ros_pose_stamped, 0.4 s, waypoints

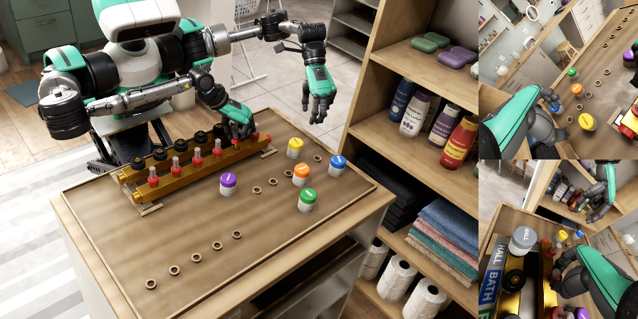R 478 120 959, 1 0 -100, 49 87 0, 16, tips 16 31 124, 23 59 124, 6 63 125, -10 43 56, -22 42 51. L 574 307 1024, 0 -1 -100, -94 33 0, 47, tips 15 -16 124, 24 -78 125, 6 -78 125, -10 -40 66, -21 -39 59. Base. Camera 1216 -487 1707, -57 49 -66, 60 80 6
right_pose: {position: {x: 0.4782, y: 0.1204, z: 0.9593}, orientation: {x: 0.253, y: 0.968, z: 0.001, w: 0.003}}
right_gripper: {position: 0.0155}
right_thumb: {thumb_x: 0.0159, thumb_y: 0.0307, thumb_z: 0.1243}
right_index: {index_x: 0.0228, index_y: 0.0594, index_z: 0.1244}
right_middle: {middle_x: 0.0064, middle_y: 0.0630, middle_z: 0.1255}
right_ring: {ring_x: -0.0099, ring_y: 0.0428, ring_z: 0.0562}
right_little: {little_x: -0.0223, little_y: 0.0421, little_z: 0.0510}
left_pose: {position: {x: 0.5741, y: 0.3066, z: 1.0236}, orientation: {x: 0.578, y: -0.816, z: 0.003, w: 0.002}}
left_gripper: {position: 0.0474}
left_thumb: {thumb_x: 0.0154, thumb_y: -0.0156, thumb_z: 0.1242}
left_index: {index_x: 0.0239, index_y: -0.0781, index_z: 0.1254}
left_middle: {middle_x: 0.0063, middle_y: -0.0777, middle_z: 0.1253}
left_ring: {ring_x: -0.0096, ring_y: -0.0403, ring_z: 0.0659}
left_little: {little_x: -0.0210, little_y: -0.0392, little_z: 0.0595}
base: {forward: 0.0000, left: 0.0000, turn_left: 0.000}

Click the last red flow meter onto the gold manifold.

right_pose: {position: {x: 0.4784, y: 0.1194, z: 0.9505}, orientation: {x: 0.253, y: 0.968, z: 0.000, w: 0.002}}
right_gripper: {position: 0.0006}
right_thumb: {thumb_x: 0.0148, thumb_y: 0.0470, thumb_z: 0.1191}
right_index: {index_x: 0.0227, index_y: 0.0552, index_z: 0.1230}
right_middle: {middle_x: 0.0055, middle_y: 0.0517, middle_z: 0.1214}
right_ring: {ring_x: -0.0100, ring_y: 0.0428, ring_z: 0.0574}
right_little: {little_x: -0.0220, little_y: 0.0422, little_z: 0.0510}
left_pose: {position: {x: 0.5745, y: 0.3063, z: 1.0230}, orientation: {x: 0.578, y: -0.816, z: 0.003, w: 0.003}}
left_gripper: {position: 0.0475}
left_thumb: {thumb_x: 0.0157, thumb_y: -0.0155, thumb_z: 0.1241}
left_index: {index_x: 0.0239, index_y: -0.0786, index_z: 0.1250}
left_middle: {middle_x: 0.0062, middle_y: -0.0784, middle_z: 0.1255}
left_ring: {ring_x: -0.0096, ring_y: -0.0403, ring_z: 0.0657}
left_little: {little_x: -0.0208, little_y: -0.0393, little_z: 0.0595}
base: {forward: 0.0000, left: -0.0001, turn_left: 0.000}
